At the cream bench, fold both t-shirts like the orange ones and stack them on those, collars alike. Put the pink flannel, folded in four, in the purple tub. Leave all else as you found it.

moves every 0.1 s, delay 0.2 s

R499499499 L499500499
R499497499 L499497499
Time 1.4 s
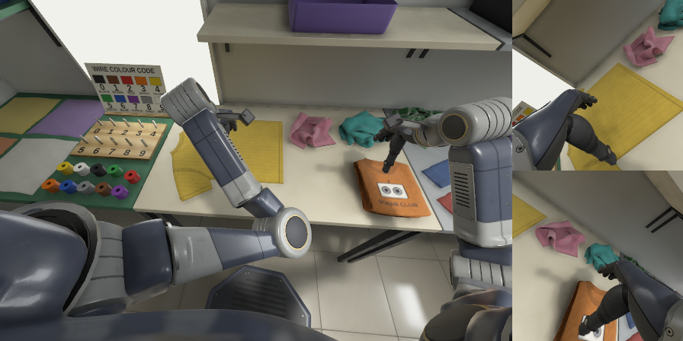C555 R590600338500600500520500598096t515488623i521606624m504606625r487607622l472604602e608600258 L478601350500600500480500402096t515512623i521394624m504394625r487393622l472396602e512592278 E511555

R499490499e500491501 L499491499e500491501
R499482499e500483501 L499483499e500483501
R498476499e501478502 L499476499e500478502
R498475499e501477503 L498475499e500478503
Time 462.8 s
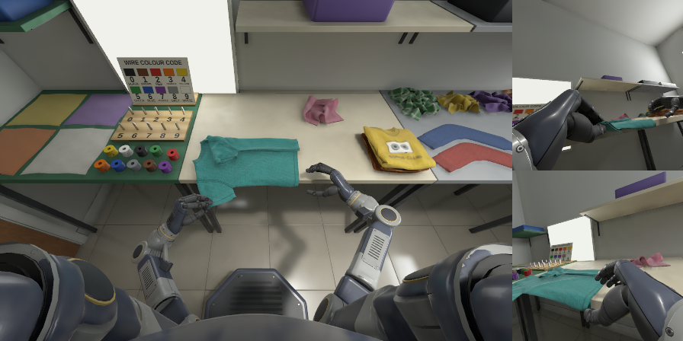C555 R548638337419549532500446584060t515509625i521584626m504584625r487585622l472588609e545630239 L460641317582527550500588453000t514464625i518449625m504451626r488453622l473451609e464627230 E500555

R499508501516500500500
R498510503517499500500
R497511504517500500500
R497510505516500500500
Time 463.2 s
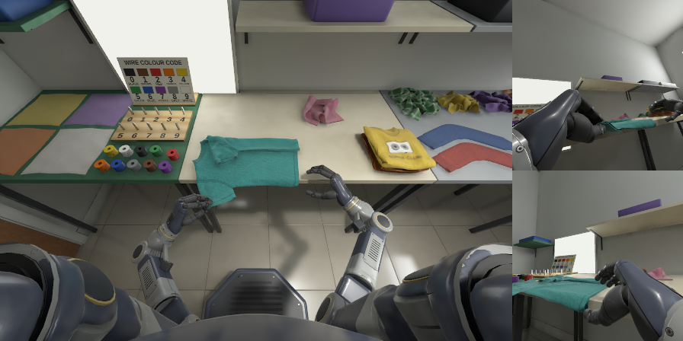C555 R548641338418540541500428570060t515509625i521584626m504584625r487585622l472588609e547630240 L460641317582527550500588453000t514464625i518449625m504451626r488453622l473451609e464627230 E500555

R496508506514500500500
R494506506509500500500
R491504506505500499500
R483501505
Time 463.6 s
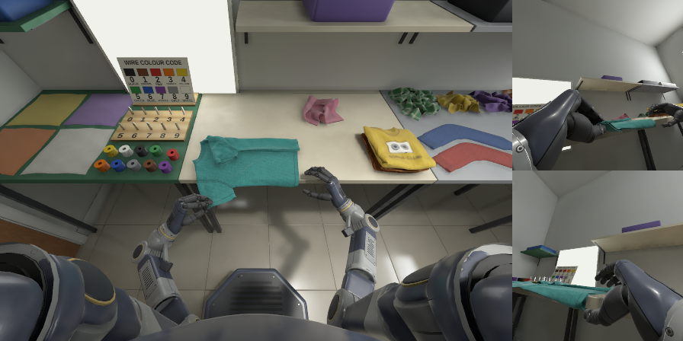C555 R547645340418529549500414551060t515509625i521584626m504584625r487585622l472588609e555631242 L460641317582527550500588453000t514464625i518449625m504451626r488453622l473451609e464627230 E500555

R476499504
R477499503
R482499502
R490499500
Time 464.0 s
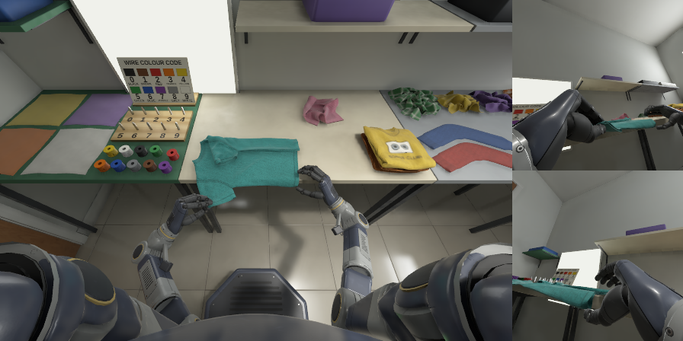C555 R540646343418527551500412547060t515509625i521584626m504584625r487585622l472588609e555631243 L460641317582527550500588453000t514464625i518449625m504451626r488453622l473451609e464627230 E500555

hold
hold
hold
hold
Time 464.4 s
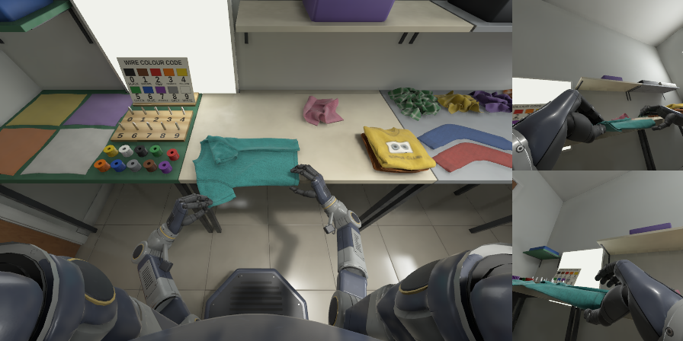C555 R535646344418527551500412547060t515509625i521584626m504584625r487585622l472588609e554631242 L460641317582527550500588453000t514464625i518449625m504451626r488453622l473451609e464627230 E500555

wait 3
R500498502
R500497504
R500496504
R500495502t500501500r500497500l500496500
R501494500r500500499l500499500
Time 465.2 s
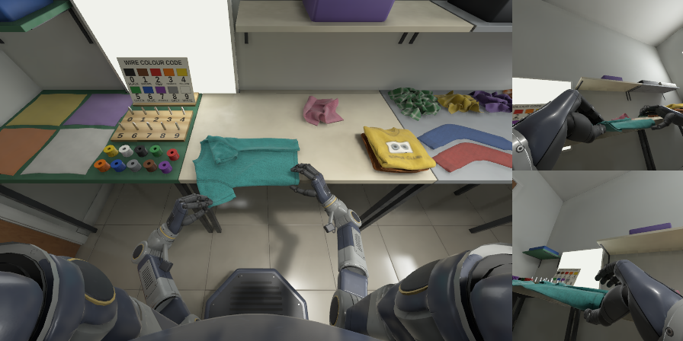C555 R535645345418527551500412547060t515509625i521584626m504584625r487585622l472588609e555631242 L460641317582527550500588453000t514464625i518449625m504451626r488453622l473451609e464627230 E500555

R501493499t500500499r500498500l500498500
R500492499t500505500i500498500m500499500r500496500l500496500
R499493498t500503500m500497500r500498500l500498500
R500493498t500507500i500497500r500496500l500497500
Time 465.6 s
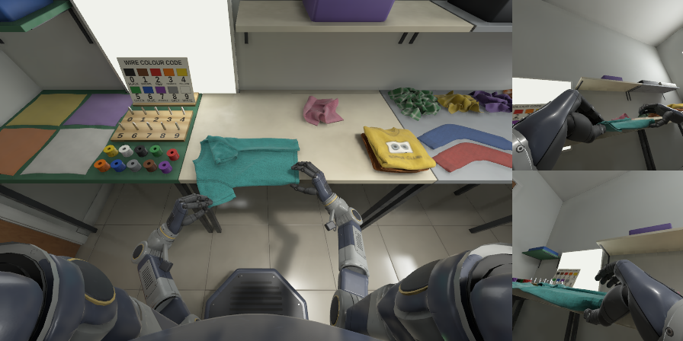C555 R535643345418527551500412547060t515509624i521584626m504584625r487583621l472586609e555631242 L460641317582527550500588453000t514464625i518449625m504451626r488453622l473451609e464627230 E500555

R500492498t500503500i500497500m500497500r500498500
R500492497t500504500m500499500r500496500l500496500
R500493497t500511499i500494499m500497499r500497500l500496500
R500495497t499504500i500495500m500495500r500496500
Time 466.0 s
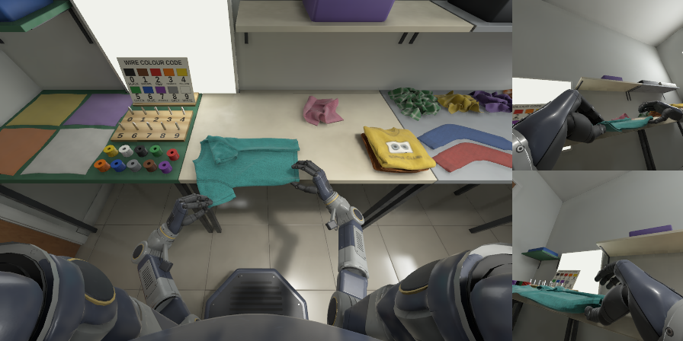C555 R535640345418527551500412547052t516514624i521581626m504581625r487579622l472581610e553631241 L460641317582527550500588453000t514464625i518449625m504451626r488453622l473451609e464627230 E500555

R500498497t500506500i500492500m500491500r500495500l500494500
R500502496i500496500m500489500r500495500l500496500
R500504496t500507500i500492500m499488500r500491500l500493500
R500506496t500510500i500488500m499488500r500488500l500489500
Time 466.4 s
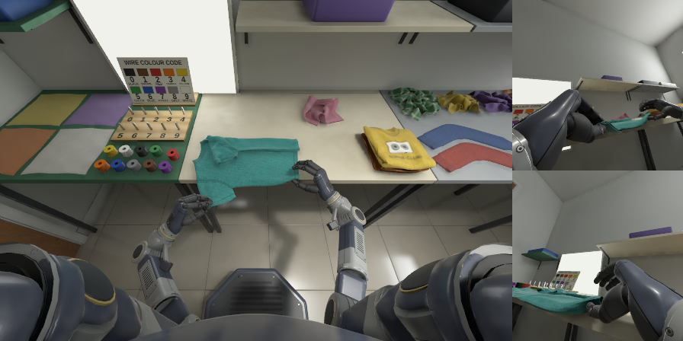C555 R535638344418527551500412547039t515521624i521574625m505576625r487574622l472576610e551631240 L460641317582527550500588453000t514464625i518449625m504451626r488453622l473451609e464627230 E500555

R500507496t500503500i500495500m500495500r500494500l500495500
R500506496t500503500i500494500m500495500r500494500l500494500
R500505497t500503500i500494500m500495500r500494500l500493500
R499503498i500495500
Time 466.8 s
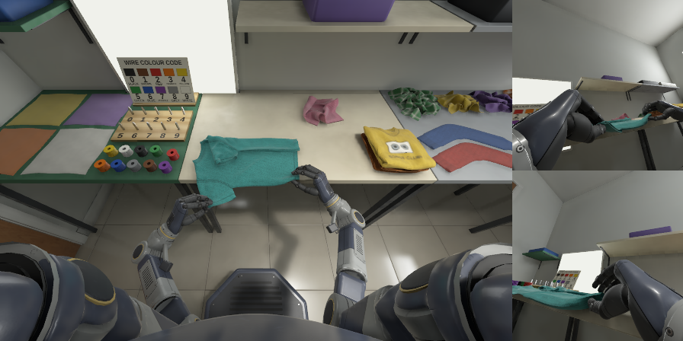C555 R535641343418527551500412547018t515529624i521564626m504562625r487563622l472566610e550631240 L460641317582527550500588453000t514464625i518449625m504451626r488453622l473451609e464627230 E500555

Rt500504500i500494500m500495500r500494500l501493499
Rt500505500i500494500m500495500r500494500l501493499
Ri500494500m500495500r500494500
Rt499505500i500493499m500495500r500494500l500495500
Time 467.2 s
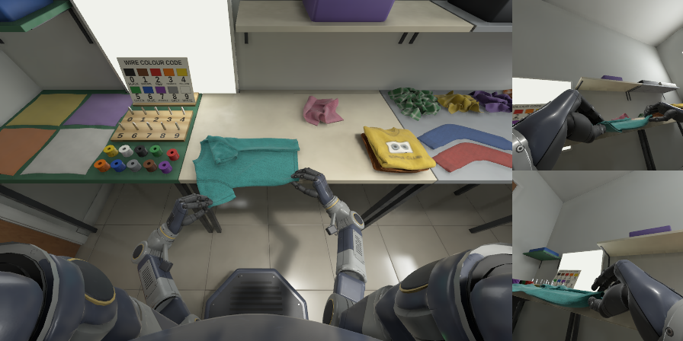C555 R535642342418527551500412547010t515532624i521558626m504557625r487557622l472559609e550631240 L460641317582527550500588453000t514464625i518449625m504451626r488453622l473451609e464627230 E500555

Rt499505500i500494499m500495500r500494499l500496500
Rt500505500i500494499m500494500l500496500
Rt500507499
Rt500506499i500497499m501498499
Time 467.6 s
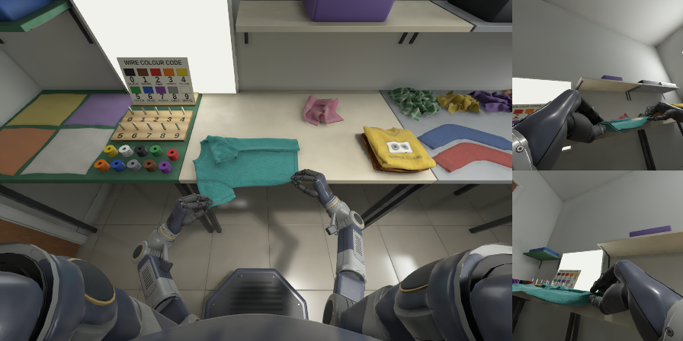C555 R535642342418527551500412547001t515536625i521552626m504551626r487550622l473552609e550631240 L460641317582527550500588453000t514464625i518449625m504451626r488453622l473451609e464627230 E500555

Rt501516495i499493497m501495497r501498500
Rt502524491i498488495m501493496
Rt503529488i498486494m501491495
R500500499
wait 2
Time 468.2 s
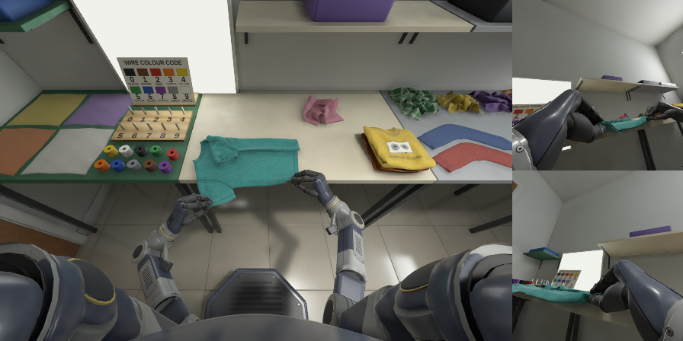C555 R535642342418527551500412547000t515536626i520549625m504549626r487548622l473549609e550631240 L460641317582527550500588453000t514464625i518449625m504451626r488453622l473451609e464627230 E500555

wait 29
R500498499498500501500 L500494500498500500500
R500496499496500501500 L500488502496500500500
R500494500493500500500 L500483505494500500500
R500493500491500500500 L500479507491500500500
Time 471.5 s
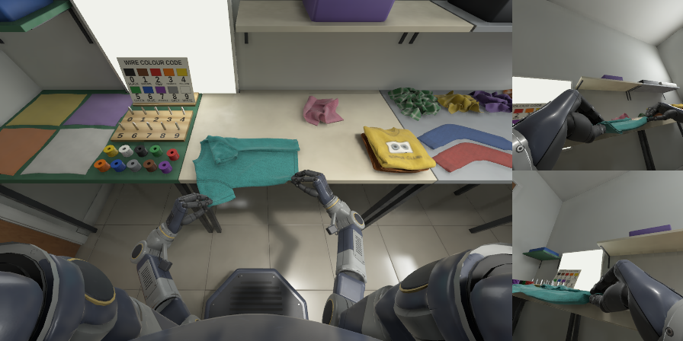C555 R535642342418528550500413549000t515536625i520549625m505549626r487548622l473549609e550631240 L460640318582528550500587451000t514464625i518449625m504451626r488453622l473451609e465627229 E500555

R499491500489500500500 L500475510489500500500
R499490501488500500500 L501473513488500500500
R501491502487501500500 L501473515487500500500
R501491502486501500500 L500475517486500500500
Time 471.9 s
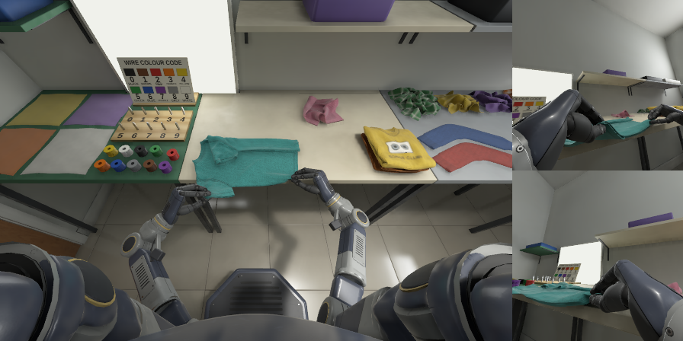C555 R535639342418535545500421561000t515536625i520549625m505549626r488547622l473549609e546630238 L460630322582535545500579439000t514464625i518449625m504451626r488453622l473451609e466626228 E500555

R500491504486500500500 L500476520486499500500
R500491507486500500500 L501478522485499500500
R501492508485500500500 L501480523485500499500
R501493508485500500500 L501482524486500499500
